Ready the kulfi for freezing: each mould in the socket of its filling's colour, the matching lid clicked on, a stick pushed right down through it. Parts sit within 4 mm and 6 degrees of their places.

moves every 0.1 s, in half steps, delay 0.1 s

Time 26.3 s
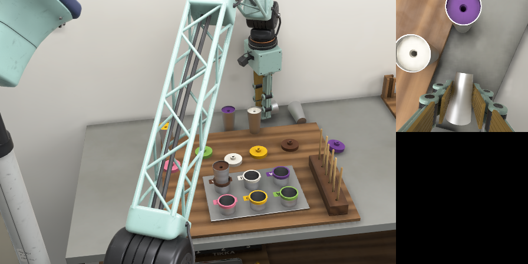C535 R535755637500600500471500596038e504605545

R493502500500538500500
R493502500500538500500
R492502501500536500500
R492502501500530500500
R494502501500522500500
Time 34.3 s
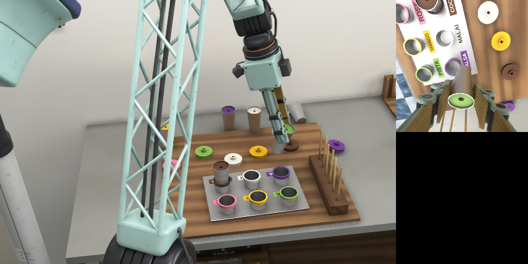C535 R542721554526596493528500596043e490555485

R501512401487504463500
R501524401488504466500
R500534418489502477500
R500542443491502488500
R501532468
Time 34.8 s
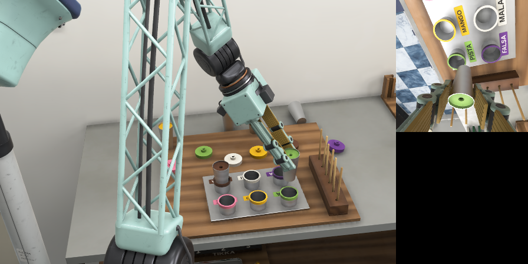C535 R542727530551585486528499596043e481553484

hold
R500502497
hold
hold
R498504499501500498500
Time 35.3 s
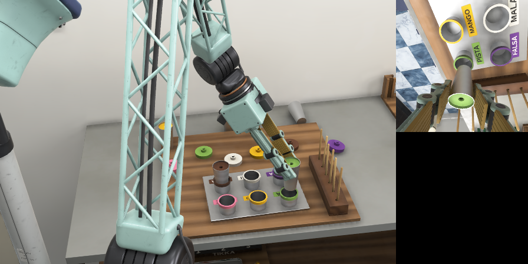C535 R542730528551584484530501595043e482555487

R496512495
R496522495
R498528499
R499538502
R500548500
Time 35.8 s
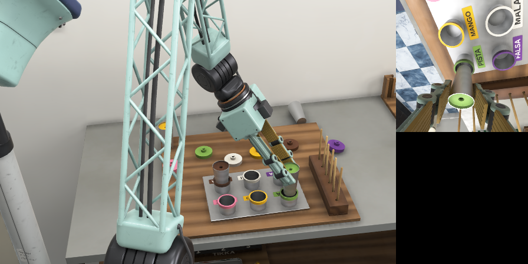C535 R541735527552584484530500595043e483557491

R500544500
R498532499
R497518500
hold
hold
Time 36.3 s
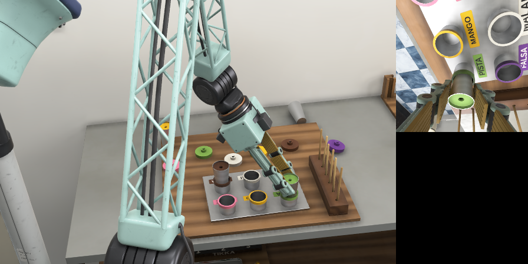C535 R541743527552584484530500595043e486562500

R500504500500500503517
hold
hold
hold
hold
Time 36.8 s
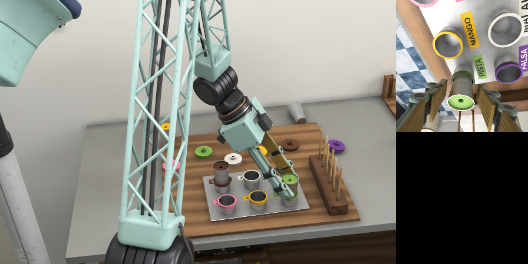C535 R541744527551584484530500595061e486562501

R502478501
R502448501
R500418503502502501500
R503404512502504501497
R510414537505512504500
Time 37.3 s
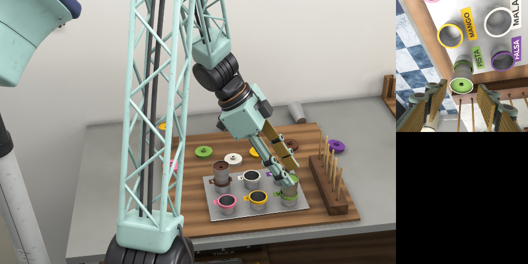C535 R541732528551585484530500595061e483557491

R518438570507522508500
R525472598508528509500
R525502608510530510500
R527524609513532509500
R527532609516532509500
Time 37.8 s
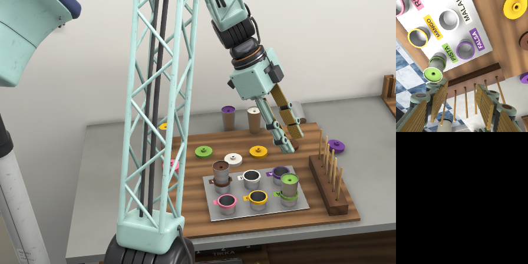C535 R546722549540590481550496586058e486556489

R527532609516530509500
R526532606516528509500
R528534607517530510500
R527534609518530509500
R527532609518530509500
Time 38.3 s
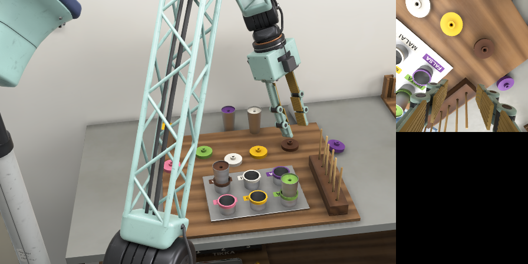C535 R552729577525595481574494567058e497569509

R525534608518528509500
R526534606517528510500
R525534608517530510500
R527534609517530510500
R527534609518530509500
